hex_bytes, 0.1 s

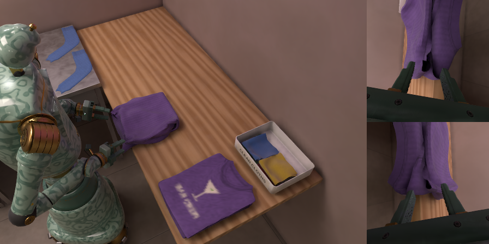R -333 1146 819, 56 34 76, 19 -94 28, 49. L -442 1149 1031, 94 33 2, -33 94 -1, 48. Base. Camera 1984, -3 77 64, 100 3 0

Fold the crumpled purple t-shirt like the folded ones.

8008058218008008008DC7F67F081B8008008008F5800800800
